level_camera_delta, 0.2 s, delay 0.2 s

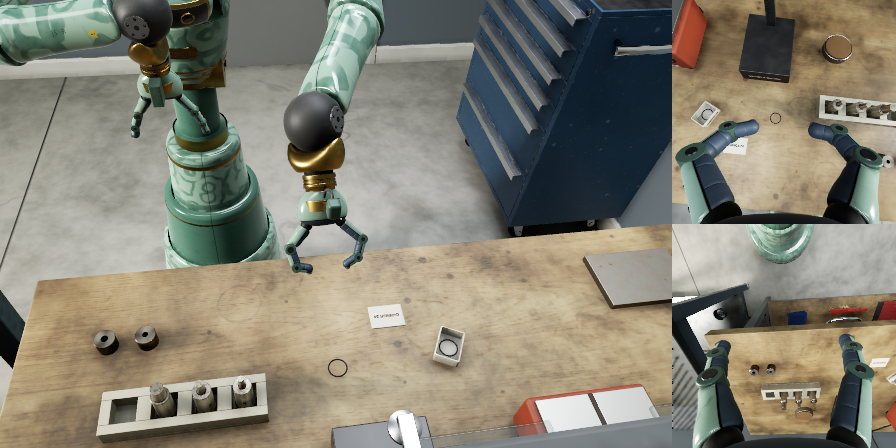R -218 480 603, 0 100 0, 99 0 15, 83, tips 0 -50 96, 0 49 97. L 12 491 364, 13 77 -63, -98 0 -20, 35, tips 0 23 85, 0 -23 85. Camera 1585, 3 74 67, 100 -4 0

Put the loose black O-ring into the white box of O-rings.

R500538500500500500500 L500538500500500500499t500500499i500500500
